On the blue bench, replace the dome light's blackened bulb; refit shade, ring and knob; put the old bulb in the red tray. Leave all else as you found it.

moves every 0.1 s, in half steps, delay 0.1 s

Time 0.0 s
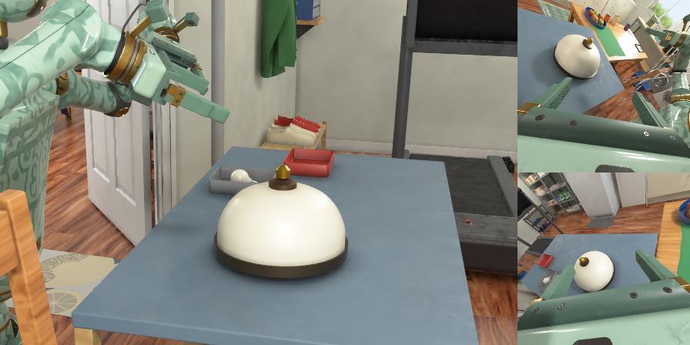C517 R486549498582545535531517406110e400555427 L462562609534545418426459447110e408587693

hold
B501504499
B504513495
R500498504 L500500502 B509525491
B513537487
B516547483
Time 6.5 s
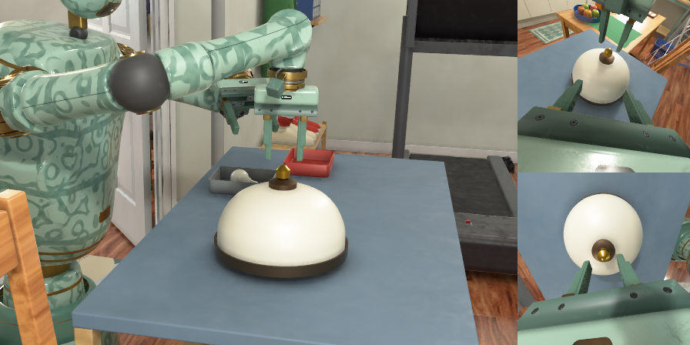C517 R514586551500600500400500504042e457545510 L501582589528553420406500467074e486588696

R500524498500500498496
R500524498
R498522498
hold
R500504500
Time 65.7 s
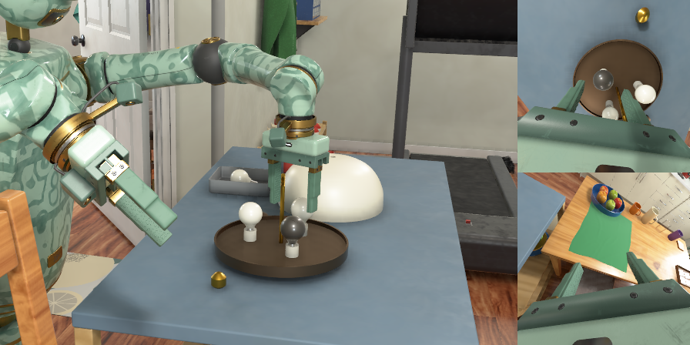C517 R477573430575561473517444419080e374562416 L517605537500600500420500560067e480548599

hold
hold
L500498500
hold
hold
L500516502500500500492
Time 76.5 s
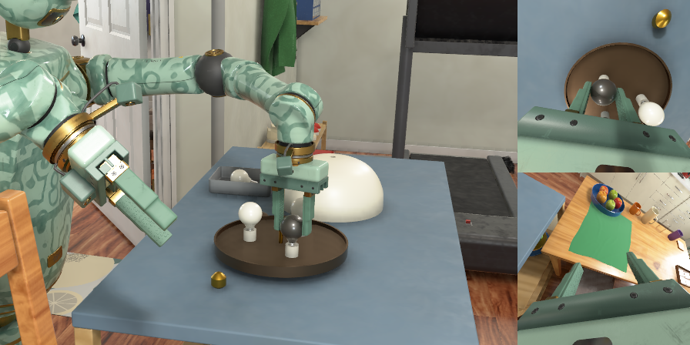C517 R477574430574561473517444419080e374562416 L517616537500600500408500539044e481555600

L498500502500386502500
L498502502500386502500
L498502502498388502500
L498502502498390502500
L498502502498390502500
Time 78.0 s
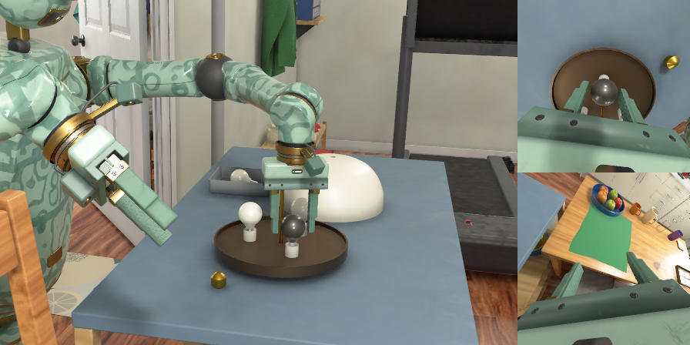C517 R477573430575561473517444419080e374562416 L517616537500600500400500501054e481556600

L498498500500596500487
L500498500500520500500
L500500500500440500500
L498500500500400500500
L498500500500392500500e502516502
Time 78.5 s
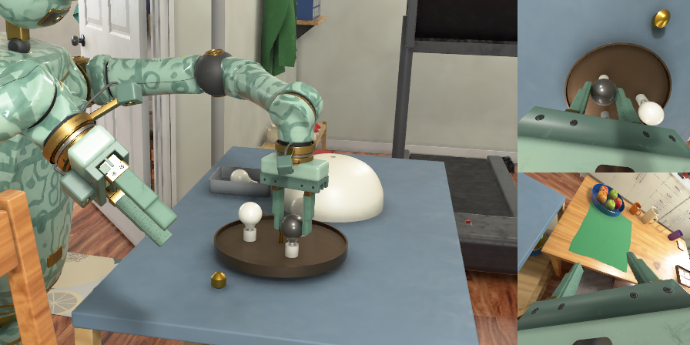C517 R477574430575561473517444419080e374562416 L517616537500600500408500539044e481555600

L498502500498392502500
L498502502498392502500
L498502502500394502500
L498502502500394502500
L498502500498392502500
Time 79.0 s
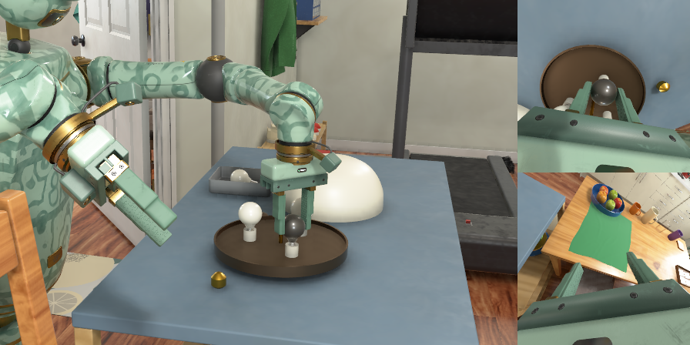C517 R477573430575561473517444419080e374563416 L517616537500600500417500444044e481558600

L498502500498400502500
L498502500500436502500
hold
hold
hold
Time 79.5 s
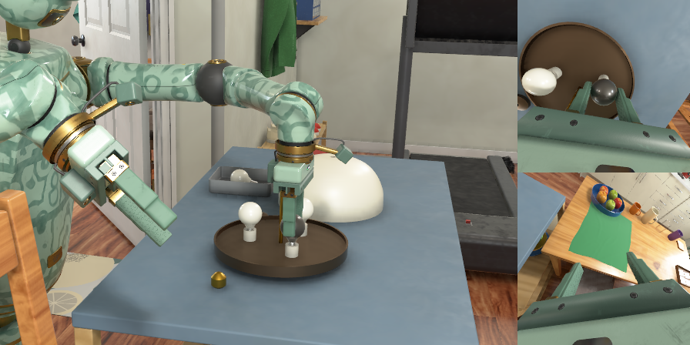C517 R477573430575561473517444419080e374563416 L517616537500600500471500404044e481560600

L498502502500544500510
L498502502500590500500
L498500500500608498500
L500496500500608498500
L500498500500606500500e498496498
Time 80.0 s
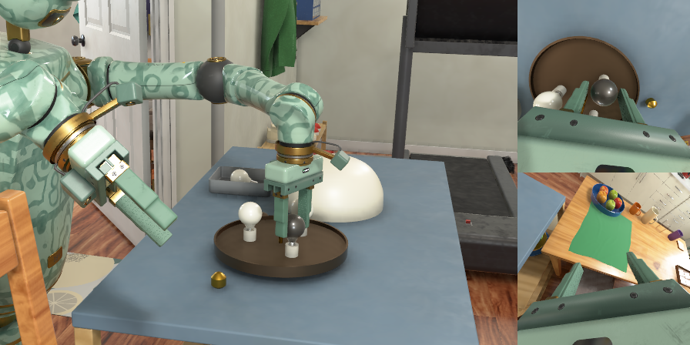C517 R477574430574561473517444419080e374563416 L517616537500600500428500431054e481558600

L500498500500606500500
L498498500500608498500
L498496500500608498500
L500496500500606498500
L500498500502592500487
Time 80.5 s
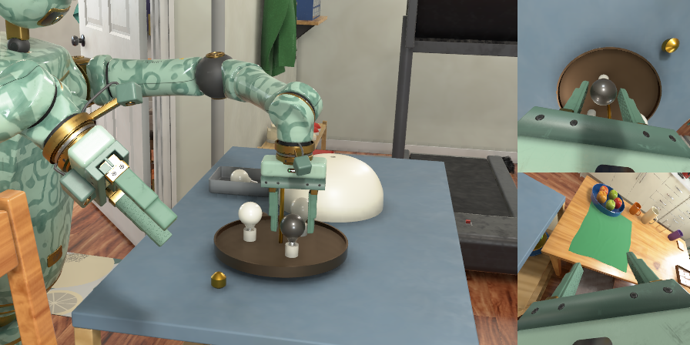C517 R477574430574561473517444419080e374562416 L517616537500600500403500523054e481556600

L498500500500518500500
L498498500500436500500
L498500500500396502500
L498500500498388502500
L498502500498388500500e503518506
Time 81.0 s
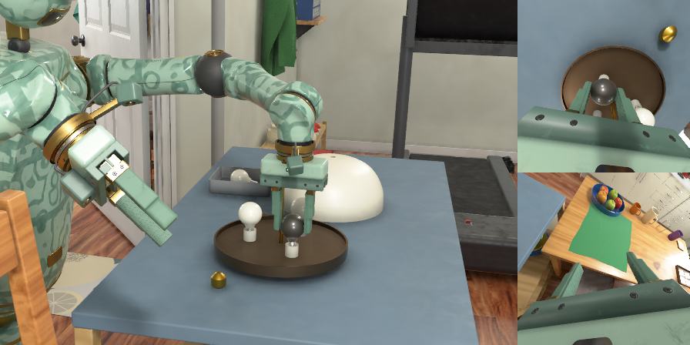C517 R477573430575561473517444419080e374562416 L517615537500600500402500518044e481555600

L498502500500390502500
L498502500500390502500
L498502500500388502500
L498502500498388502500
L498502500498404502510
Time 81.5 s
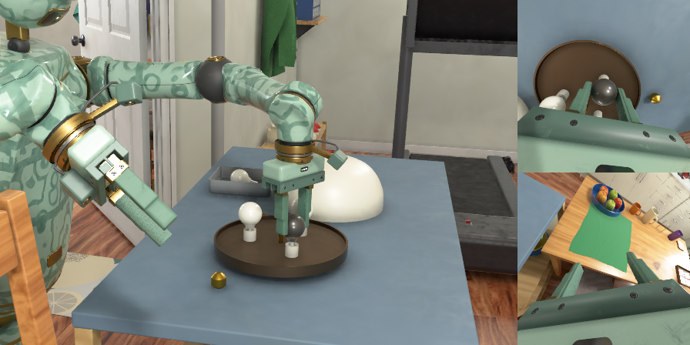C517 R477573430575561473517444419080e374562416 L517615537500600500434501425044e481558600

L498502500500480500500
L498500500500562500500
L498498500500604500500
L500498502500612500500
L500496500500612500500
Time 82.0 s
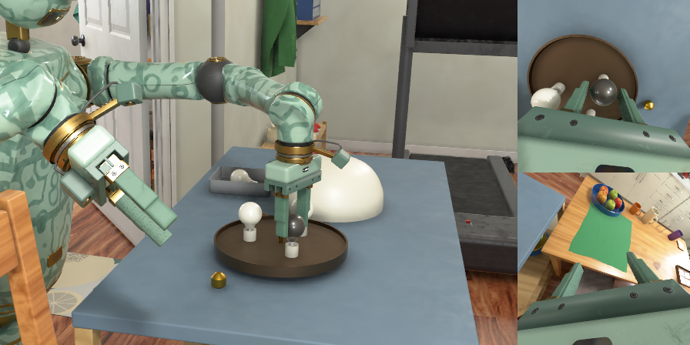C517 R477573430575561473517444419080e374562416 L517616537500600500431500427054e481558600

L500496500500610498500e500496500
L500496500500610498500
L498498502500610500500
L498498500500610500500
L500498500500596498487
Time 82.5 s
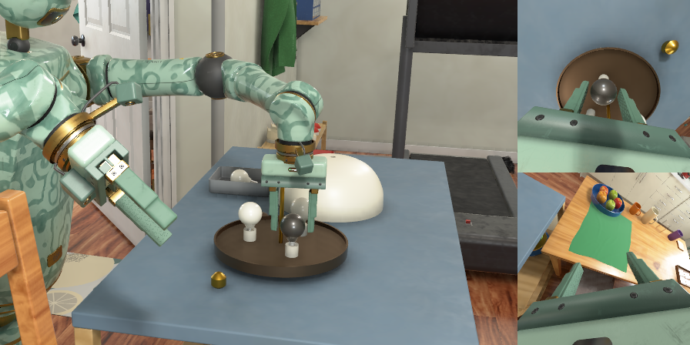C517 R477573430575561473517444419080e374562416 L517615537500600500402500521054e481556600

L500500500500522500500
L500500500500440500500
L498500500500400500500
L498500502500392502500
L498502502498392502500
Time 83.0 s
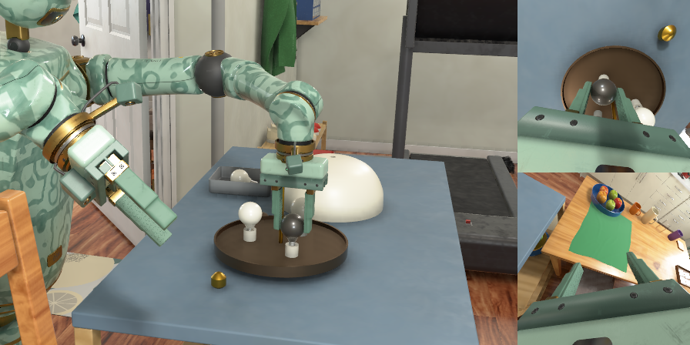C517 R477573430575561473517444419080e374562416 L517615537500600500402500520044e481555600

L498502500498394502500
L498502500500394502500e502518498
L498502500500392502500
L498502500498392502500
L498502500498400502500
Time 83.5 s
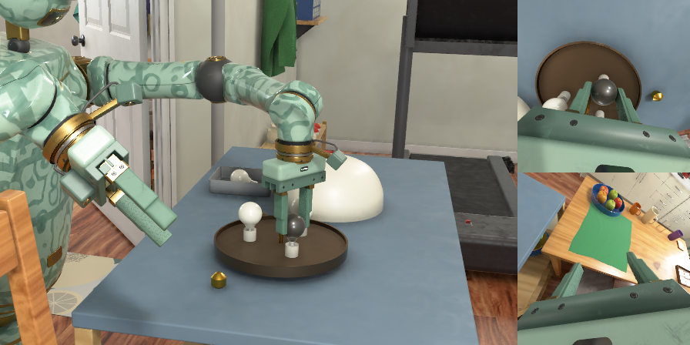C517 R477574430575561473517444419080e374562416 L517615537500600500430501429044e481558600

L498502500498438502500
L498502500498476500500
hold
hold
L498502502500518502510
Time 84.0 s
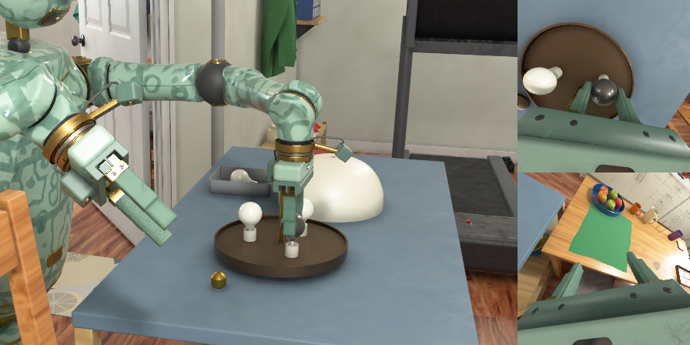C517 R477573430575561473517444419080e374562416 L517615537501600500472500404044e481560600

L498502502500538502500
L498500502500564500500
L498498500498586498500
L498498500500598498500
L500496500500600500500
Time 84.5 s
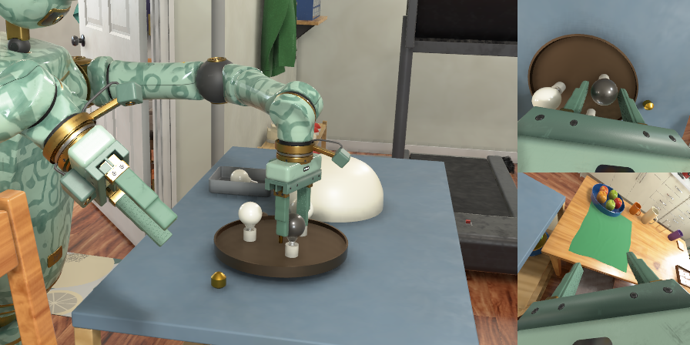C517 R477573430575561473517444419080e374562416 L517615537500600500434500425054e481558600

L500496500500600500500
L500498500500598498500
L498498500500598498500
L498498500500600500500
L498498500502600500500
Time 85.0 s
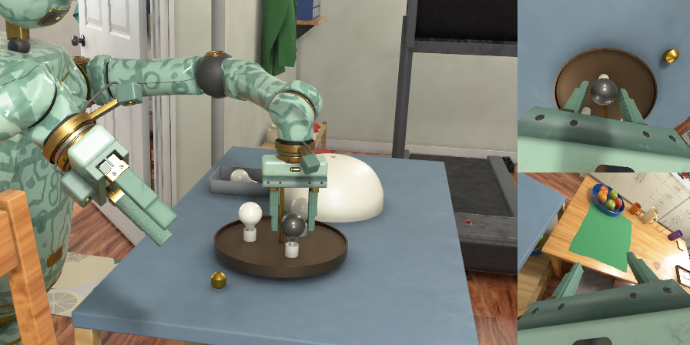C517 R477573430575561473517444419080e374562416 L517615537500600500400500508054e481555600

L500498500500584498487
L500498500500512500500
L498500502500434500500e502512502
L498500502500396500500
L498500502498390502500
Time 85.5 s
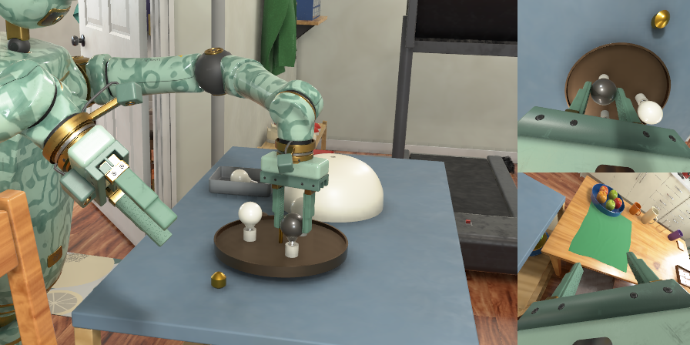C517 R477573430575561473517444419080e374562416 L517615537500600500407500538044e481554600

L498500500498388502500
L498500500498388502500
L498500502500388502500
L498500502498390502500
L498500502498390502500e502520502
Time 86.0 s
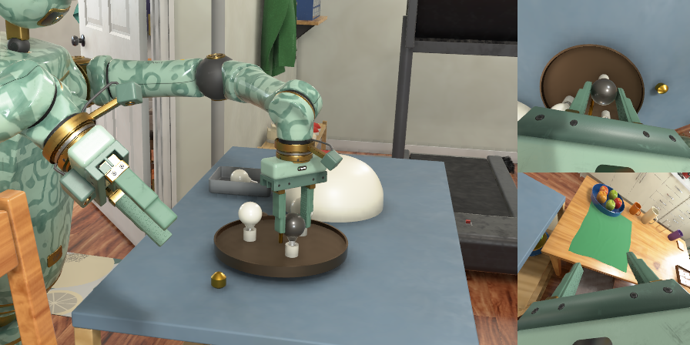C517 R477574430575561473517444419080e374562416 L517615537501600500420501440044e481557600

L498500502498404502510
L498500500498480502500
L498500500500562500500
L498498500500602500500
L498498500500612500500
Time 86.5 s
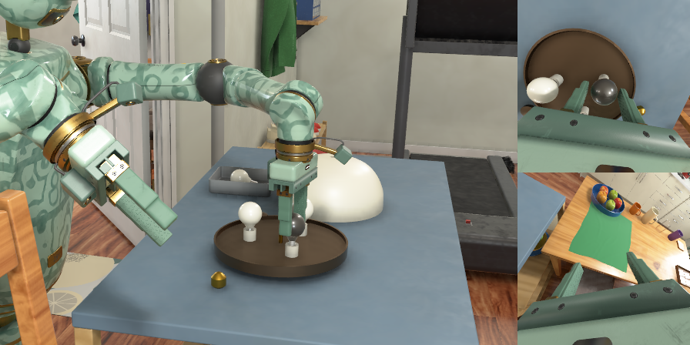C517 R477573430575561473517444419080e374562416 L517615537500600500448500415054e481559600

L500498500500612498500
L500498500500610498500
L500498500500610500500
L500498500502610500500
L498498500500612498500
